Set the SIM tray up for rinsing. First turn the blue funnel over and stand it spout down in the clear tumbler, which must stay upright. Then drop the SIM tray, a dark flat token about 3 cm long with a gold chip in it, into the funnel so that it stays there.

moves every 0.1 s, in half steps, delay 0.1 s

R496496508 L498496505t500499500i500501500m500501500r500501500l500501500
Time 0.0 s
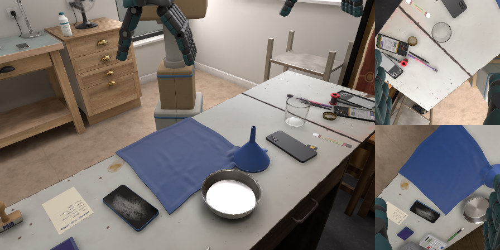C534 R477558419500600500599500488156t500404681i543593684m514593684r486593684l457593684e446515493 L598544457500600500401500510156t500597680i543407683m514407683r486407683l457407683e620510532

R489498504500502500500 L494502487497498503500t500494500i500506500m500506500r500506500l500506500
R477498500497504499500 L488512460492496507500t500488500i500512500m500512500r500512500l500512500
R466500495497504499500 L480522435486494509500t500488500i500512500m500512500r500512500l500512500
R463500491499506498500 L471530421484492510500t500490500i500511500m500511500r500511500l500511500
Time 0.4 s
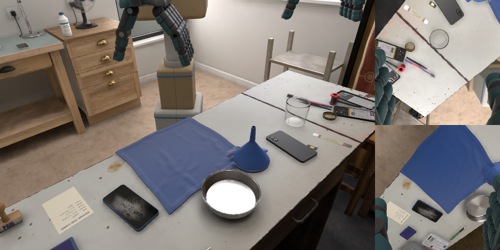C534 R474559417500600499599500486156t500404681i543593684m514593684r486593684l457593684e443516493 L596547449495600494400496508144t500587681i543417684m514417684r486417684l457417684e616516526

R459498491499508498500 L464534419487492511500t500490499i500511500m500511500r500511500l500511500
R455498492497508499500 L458534421489492510500t500490499i500511500m500511500r500511500l500511500
R449498492497508499500 L451534426490494508500t500490500i500511500m500511500r500511500l500511500
R444500491497508499500 L443534431492496507500t500489500i500511500m500511500r500511500l500511500
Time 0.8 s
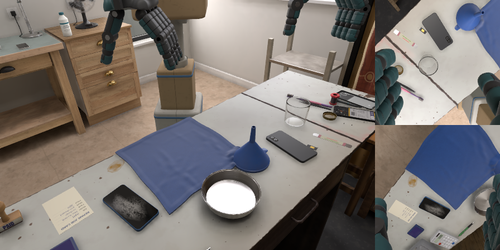C534 R463559413501600498598498479156t500404681i543593684m514593684r486593684l457593684e438518491 L586556428487598486401487503117t500575681i543432684m514432684r486432684l457432684e604527514

R442498490497510499500 L436536435494496506500t500489500i500511500m500511500r500511500l500511500
R440500491498510501500 L431536441497498503500t500489500i500511500m500511500r500511500l500511500
R438500492498510501500 L425534447499500503500t500489500i500511500m500511500r500511500l500511500
R439500493497510499500 L418532452501500502500t500489500i500511500m500511500r500511500l500511500
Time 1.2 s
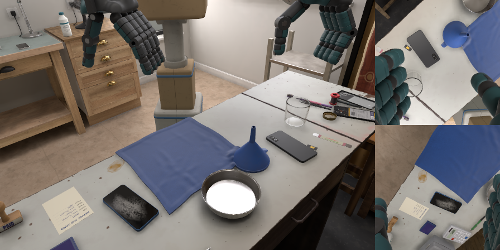C534 R451560410501600497596498473156t500404681i543593684m514593684r486593684l457593684e430519490 L573564416483598486401483502095t500565681i543444684m514444684r486444684l457444684e589534502

R437498494496510499500 L412532460503502501500t500489500i500512500m500512500r500512500l500512500
R437498496496510499500 L409530468502504499500t500489500i500512500m500512500r500512500l500512500
R440498497498510501500 L407528475503506497500t500489500i500512500m500512500r500512500l500512500
R440498497498510501500 L405524482505508496500t500489500i500512500m500512500r500512500l500512500
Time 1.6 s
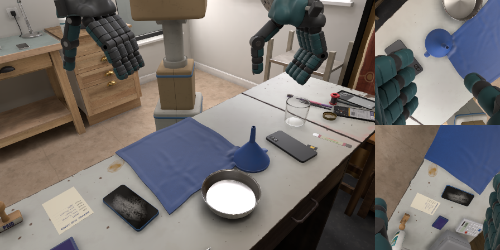C534 R438560408501600494594497466156t500404681i543593684m514593684r486593684l457593684e422521490 L554572407482598490402483504070t500553681i543458684m514458684r486458684l457458684e571538493

R442498498496510501500 L403520487505508496500t500488500i500513500m500513500r500513500l500513500
R446498502496508501500 L401520494505508496500t500488499i500506499m500506499r500506499l500506499
R453498503498506501500 L401516500506510494500t500488499i500505499m500505499r500505499l500505499
R459498503498506501500 L402512504506512494500t500492500i500501500m500501500r500501500l500501500
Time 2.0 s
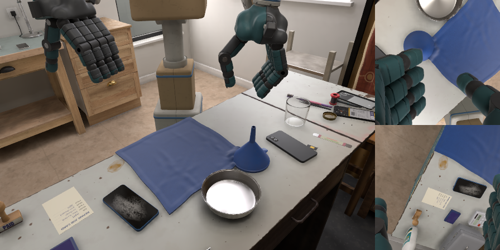C534 R426560407501600492592496460156t500404681i543593684m514593684r486593684l457593684e416522491 L533577405485599497402486510047t500541680i543468683m514468683r486468683l457468683e553538487

R461498503498506501500 L410508508506512494500t500496499i500504500m500504500r500504500l500504500
R465496503498506501500 L422506512506510494500t500498500i500502500m500502500r500502500l500502500
R474496505 L446502510502506495500t500495500i500501500m500501500r500501500l500501500
L477498508
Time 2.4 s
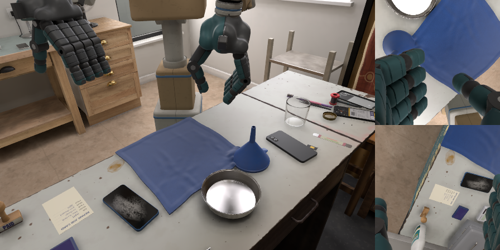C534 R418561406500600491590496456156t500404681i543593684m514593684r486593684l457593684e412522491 L515579406490600502402490517039t500536680i543471683m514471683r486471683l457471683e540536484

Lt500497500i500501500m500501500r500501500l500501500
Lt500492498i500504499m500504499r500504499l500504499
Lt500499500i500499500m500499500r500499500l500499500
R500500506 L499500504t500499500i500499500m500499500r500499500l500499500
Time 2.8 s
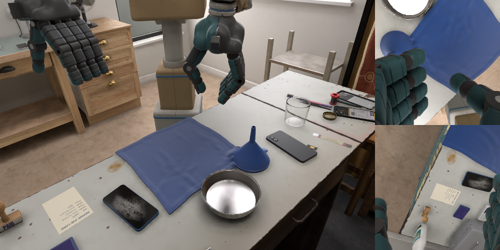C534 R419561406500600491590496456156t500404681i543593684m514593684r486593684l457593684e412522491 L516579406490599502402490517033t500531680i543473683m514473683r486473683l457473683e539536484

R498510507e504492494 L498508505t500501501e492492490
R498522505e504504492 L498520505e492506490
R499532504e506516492 L499532504e492518490
R499540504e504522492 L499540504e492524490
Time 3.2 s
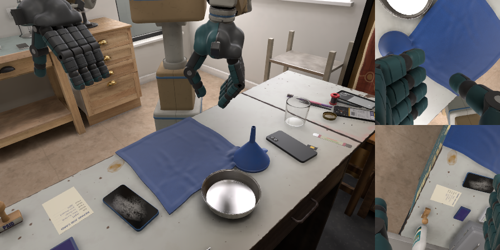C534 R419567406500600491590496456156t500404681i543593684m514593684r486593684l457593684e412527491 L516586406490599502402490517035t500533680i543471683m514471683r486471683l457471683e539541484

R500548506e504528494 L501548504e493526492
R500544506e504526494 L499544504e493524492
R500538506e504522492 L498538505e492522490
R500532506e504518492 L498530505e492520490
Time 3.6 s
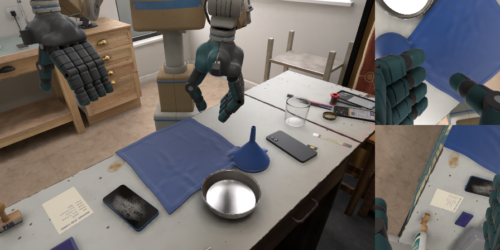C534 R419576406500600491590496456156t500404681i543593684m514593684r486593684l457593684e412537491 L516595406490599502402490517035t500533680i543471683m514471683r486471683l457471683e539550485

R498534507e504518492 L499532504e492520490
R499534504e504518492 L499534504e492520490
R499534504e504518492 L499534504e492520490
R499532504e504518492 L499530504e492520490
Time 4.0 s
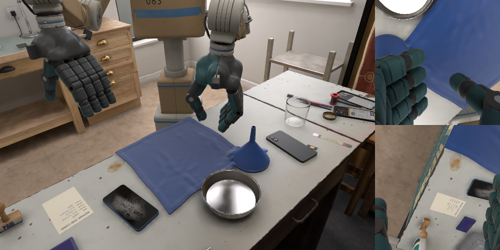C534 R419585406500600491590496456156t500404681i543593684m514593684r486593684l457593684e412545491 L516604406490599502402490517035t500533680i543471683m514471683r486471683l457471683e539559485

R499534504e504520492 L499532504e492522490
R498536507e504522492 L500536506e492524490
R498534507e504520492 L499534504e492522490
R499532504e504518492 L499532504e492520490
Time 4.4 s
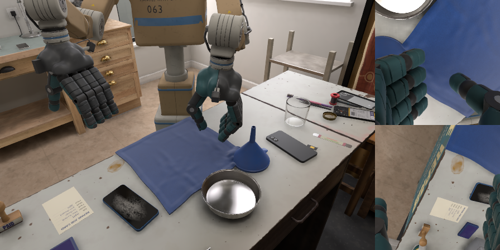C534 R419594406500600491590496456156t500404681i543593684m514593684r486593684l457593684e412554491 L516612406490599502402490517035t500533680i543471683m514471683r486471683l457471683e539567484

R499532504e504518492 L499532504e492520490
R499532504e504520492 L499532504e494520489
R499532504e504522492 L499532504e494522489
R499534504e504522492 L499532504e494524489
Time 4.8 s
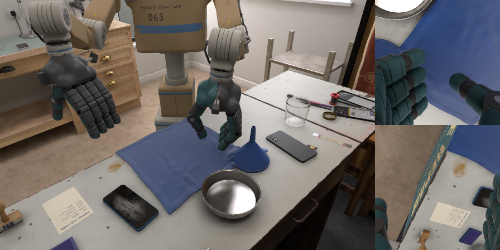C534 R419602406500600491590496456156t500404681i543593684m514593684r486593684l457593684e412562491 L516620406490599502402490517035t500533680i543471683m514471683r486471683l457471683e540576484

R500528506e503520490 L499528504e494522489
R500518506e503514490 L499518504e494516487
Re503498490 Le494502487
hold
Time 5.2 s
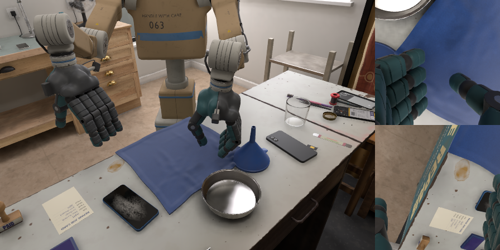C534 R419606406500600491590496456156t500404681i543593684m514593684r486593684l457593684e412569491 L516624406490599502402490517035t500533680i543471683m514471683r486471683l457471683e540582484

hold
hold
hold
L511514502501502496500
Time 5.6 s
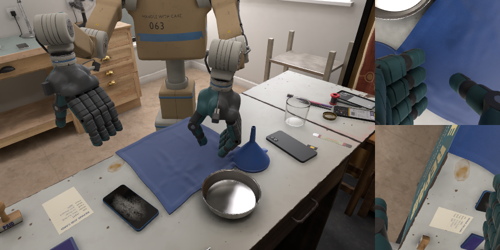C534 R419605406500600491590496456156t500404681i543593684m514593684r486593684l457593684e412568490 L516624406490599502402490517035t500533680i543471683m514471683r486471683l457471683e540582484

R499498504 L523528499499502492500
L523534500499500492500
L517534501498500494500
L510530503
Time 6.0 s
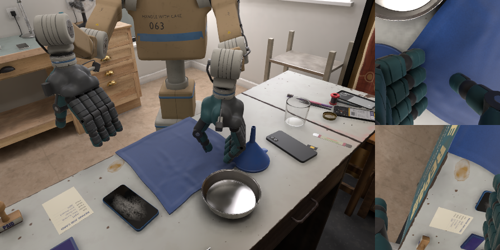C534 R419606406500600491590496456156t500404681i543593684m514593684r486593684l457593684e412568490 L520632405495600502402495518035t500533680i543471683m514471683r486471683l457471683e540584485

L504522505
L499510504
hold
Li500499501m500499501r500499501l500499501
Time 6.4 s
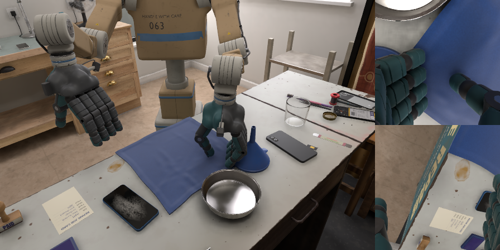C534 R419605407500600491590496456156t500404681i543593684m514593684r486593684l457593684e412568490 L521634405496600501402496518035t500533680i543472683m514472683r486472683l457472683e540585485

hold
Lt500497500i500501501m500501501r500501501l500501501
Lt500495500i500504500m500504500r500504500l500504500
L498510505t500495500i500505500m500505500r500505500l500505500
Lt500495500i500505500m500505500r500505500l500505500
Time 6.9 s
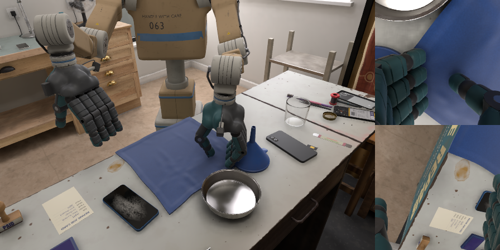C534 R419606406500600491590496456156t500404681i543593684m514593684r486593684l457593684e412568490 L521634405496600500402496518029t500529680i543475683m514475683r486475683l457475683e540584485

Lt500495500i500504500m500504500r500504500l500504500
L496508508503500501500t500495500i500504501m500504501r500504501l500504501
Lt500495500i500504501m500504501r500504501l500504501
Lt500495500i500504501m500504501r500504501l500504501
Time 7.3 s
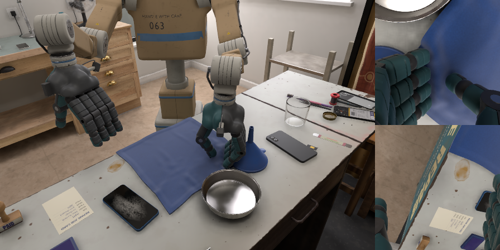C534 R419606406500600491590496456156t500404681i543593684m514593684r486593684l457593684e412568490 L521634404497600500402497518020t500525680i543480683m514480683r486480683l457480683e539584485

Lt500495500i500505500m500505500r500505500l500505500
Lt500495500i500505500m500505500r500505500l500505500
Lt500495500i500505500m500505500r500505500l500505500
L499508509t500495500i500505500m500505500r500505500l500505500
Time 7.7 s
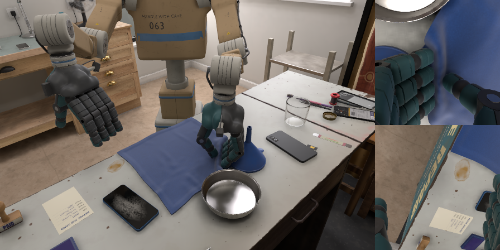C534 R419606406500600491590496456156t500404681i543593684m514593684r486593684l457593684e412568490 L521634404497600500402497518009t500521681i543486683m514486683r486486683l457486683e539584485

L501508508503500508500t500495500i500505500m500505500r500505500l500505500
L501508508503500514500t500494500i500504500m500504500r500504500l500505500
L503508508505500520500t500494500i500505500m500505500r500505500l500505500
L504508507506500523500t500494500i500505500m500505500r500505500l500505500
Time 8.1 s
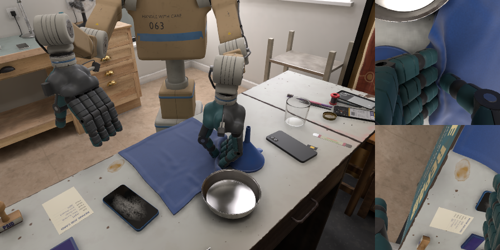C534 R419606406500600491590496456156t500404681i543593684m514593684r486593684l457593684e412568490 L521634405490600501402490518000t500516681i543491684m514491684r486491684l457491684e542584485

L506510506506500523500t500498499i500506500m500501500r500500499l500506500
L506510506506500525500t500492497i500504499m500504499r500504499l500504499
L506512506507500527500t500485494i500507497m500507497r500507497l500507497
L509514508507500527500t500478490i500510495m500510495r500510495l500510495
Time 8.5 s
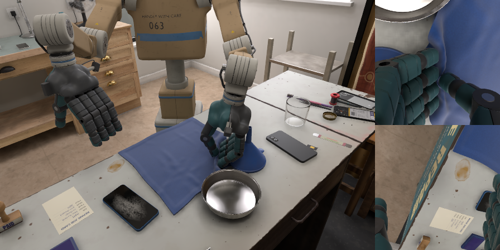C534 R419605406500600491590496456156t500404681i543593684m514593684r486593684l457593684e412568490 L521633404479598503404478518000t500516681i543492685m514492685r486492685l457492685e546582484

L507516508508500529500
L506518511508500531500
L510520509507500532500t500479490
L508522512507500533500
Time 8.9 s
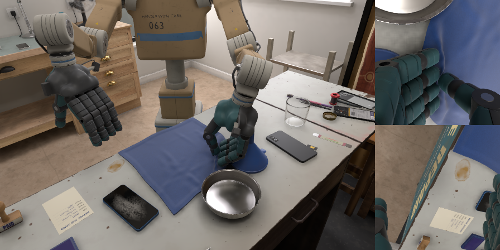C534 R418606407500600491590496456156t500404681i543593684m514593684r486593684l457593684e412568490 L522632404467594505407467517000t500515681i543492684m514492684r486492684l457492684e550579483

L508524512508500529500
hold
hold
L498520518
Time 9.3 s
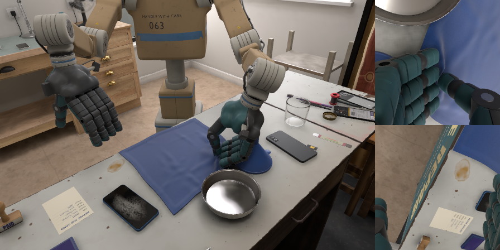C534 R419606406500600491590496456156t500404681i543593684m514593684r486593684l457593684e412568490 L523632403463593505408463516000t500515681i543492684m514492684r486492684l457492684e551578483

L498520518507502521500
hold
hold
hold
L491518518508502523500
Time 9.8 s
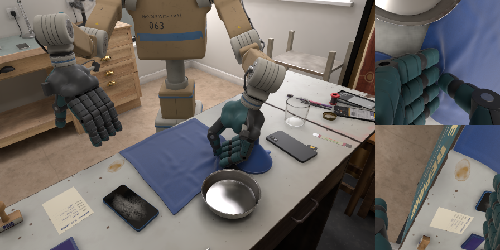C534 R419606406500600491590496456156t500404681i543593684m514593684r486593684l457593684e412568490 L523632403463593505409463516000t500515681i543492684m514492684r486492684l457492684e551578483

L484518520507502527500
L479520520509502533500
L477518520510502537500
L476522523510502541500
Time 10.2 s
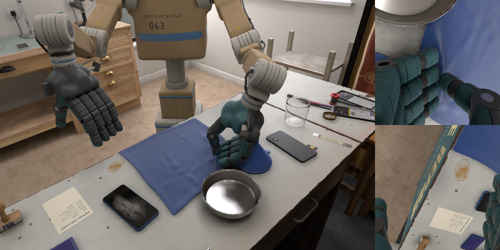C534 R419605406500600491590496456156t500404681i543593684m514593684r486593684l457593684e412568490 L521632403459591506410458516000t500514681i543491684m514491684r486491684l457491684e551577482

R501498502 L481520524510502543500
L481520525510502543500
L479520524507504546500
R506500498 L478516522503506547500m500512495
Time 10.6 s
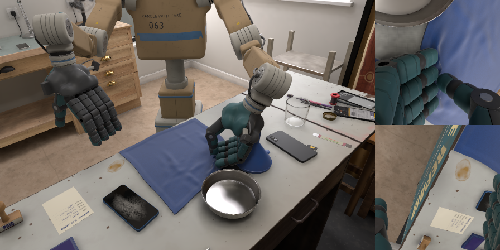C534 R418605407500600491590496456156t500404681i543593684m514593684r486593684l457593684e412567490 L519632404452587509414451512000t500509679i543488685m514488685r486488685l457488685e550572480

L506504500500500500500
hold
hold
R499492511 L494496521
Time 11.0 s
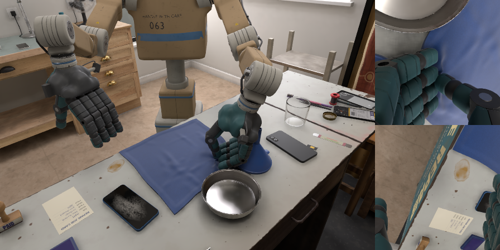C534 R419606405500600492590496456156t500404681i543593684m514593684r486593684l457593684e412568490 L521633400461592506409461512000t500509679i543490685m514490685r486490685l457490685e549574481

hold
hold
hold
hold
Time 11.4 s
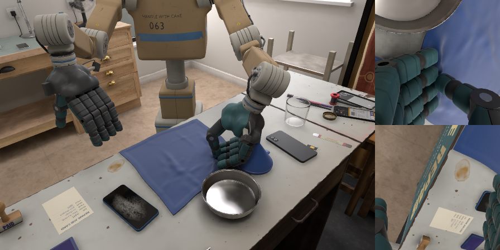C534 R419606407500600491590496456156t500404681i543593684m514593684r486593684l457593684e412568491 L521632402457590508411456513000t500509679i543490685m514490685r486490685l457490685e550573481

L494506515504500511500
L493506517500504500500t500489494i500508496m500508496r500508496l500508496
L489504518496506489500t500504499i500496498m500495499r500495499l500496498
L484500516495504480500t500514501i500485499m500488500r500489499l500485499
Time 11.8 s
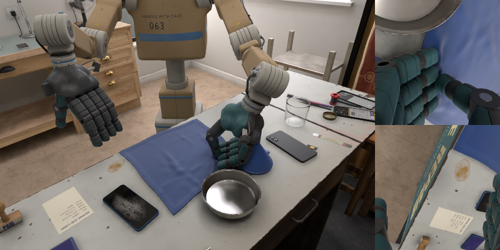C534 R419606406500600491590496456156t500404681i543593684m514593684r486593684l457593684e412568490 L520633402463593507409462515000t500510678i543489684m514489684r486489684l457489684e549577482

L483494512496502476500t500522502i500488498m500483499r500483499l500488498
L480490511496502476500t500522502i500484499m500490499r500484500l500487500
L482486510497500480500t500514501i500485499m500486499r500486499l500490500
L484480508498500488500i500492500m500493500r500493500
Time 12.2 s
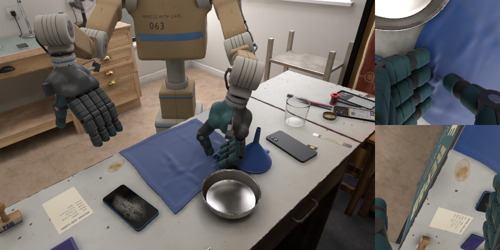C534 R419606406500600491590496456156t500404681i543593684m514593684r486593684l457593684e412568491 L517632403479598504404478517028t500528680i543474683m514474683r486474683l457474683e542580483

L487472506i500498500m500498500r500498500
L492468507t500501500
L494470506
L496480506
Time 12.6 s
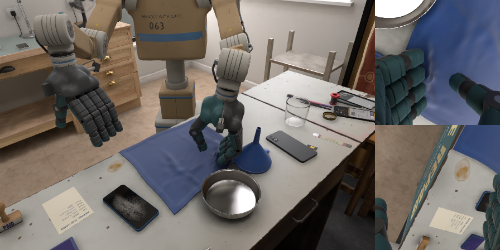C534 R419606406500600491590496456156t500404681i543593684m514593684r486593684l457593684e412569491 L515627404482598504403482517036t500532680i543470683m514470683r486470683l457470683e541579482

hold
hold
hold
L499480504
R499496504 L499462504
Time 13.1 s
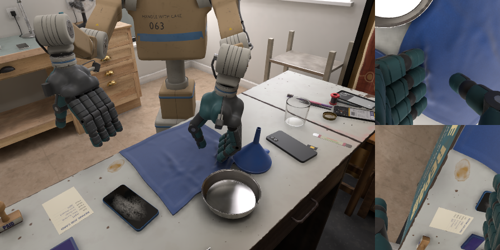C534 R419606406500600491590496456156t500404681i543593684m514593684r486593684l457593684e411569491 L515625404482598504403482517036t500532680i543470683m514470683r486470683l457470683e541579482

L499454503
L499460504
L499474504
hold
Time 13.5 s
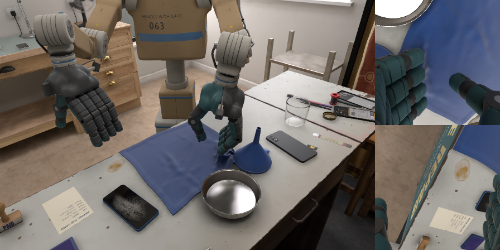C534 R419606406500600491590496456156t500404681i543593684m514593684r486593684l457593684e412568490 L515617404482598504403482517036t500532680i543470683m514470683r486470683l457470683e542575481

hold
hold
L498496505
R500488506e504474494 L498488505e491474492
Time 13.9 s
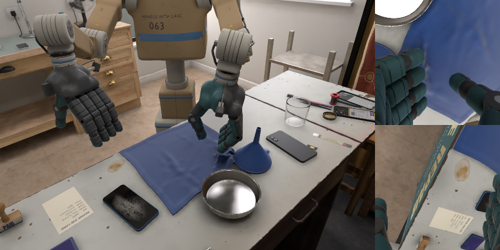C534 R419606406500600491590496456156t500404681i543593684m514593684r486593684l457593684e412568490 L515617404482598504403482517036t500532680i543470683m514470683r486470683l457470683e542575481

R499476504e504460494 L498474505e491460492
R499460504e504446494 L499460504e491446492
R498452507e504438494 L500452506e491438492
R500444506e504432494 L500444506e491434492
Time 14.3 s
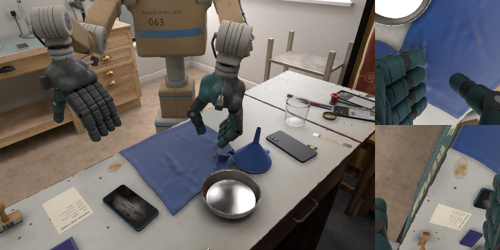C534 R419597406500600491590496456156t500404681i543593684m514593684r486593684l457593684e412561491 L515608404482598504403482517036t500532680i543470683m514470683r486470683l457470683e542568481

R499448504e506432494 L499446504e491434492
R499456504e506436494 L499454504e491438492
R498456505e504438494 L499456504e491438492
R499456504e504438494 L498456505e489438493
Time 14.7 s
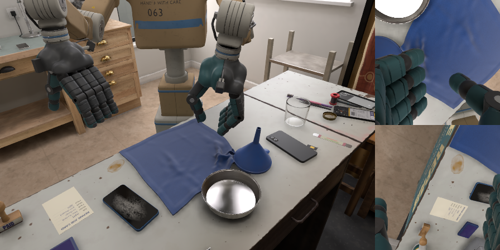C534 R419588406500600491590496456156t500404681i543593684m514593684r486593684l457593684e412551491 L515599404482598504403482517036t500532680i543470683m514470683r486470683l457470683e542558481

R500456506e504438494 L498454505e489438493
R500456506e506438494 L498456507e491438492
R498454507e504436494 L500454506e491436492
R499454504e504436494 L499454504e491436492
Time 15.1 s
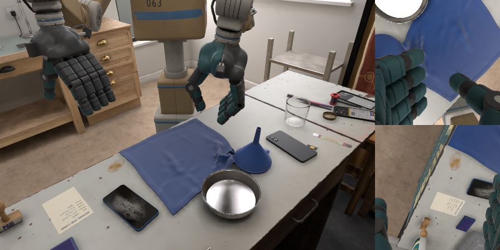C534 R419577406500600491590496456156t500404681i543593684m514593684r486593684l457593684e412541491 L515589404482598504403482517036t500532680i543470683m514470683r486470683l457470683e541548481

R499460504e506440494 L499458504e491438492
R500472506e507450496 L498472507e489448493
L498488507
hold
